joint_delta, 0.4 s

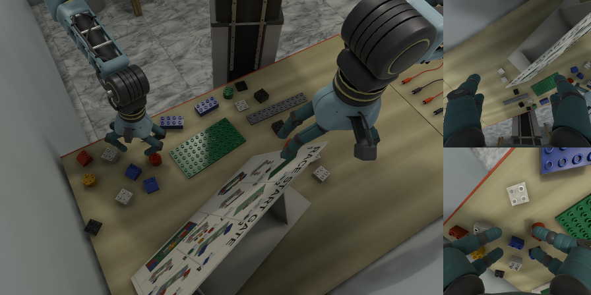R joints -20 51 -22 117 25 -74 -41, 298 -312 48, 10 -11 -99, 19 98 -9, 40, tips 19 -28 112, 19 29 114, -19 29 114, -19 -29 114. L joints 74 25 -71 96 -103 104 -23, 462 60 331, 0 0 -100, -2 -100 0, 112, tips 19 66 131, 19 -66 131, -19 -66 131, -19 66 131. Torso joints 840. Base. Camera 715 -125 792, -48 3 -88, 6 100 0

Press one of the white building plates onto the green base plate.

R494529453451589578336494t500502499i500498498m500498498r500501497 B500500500
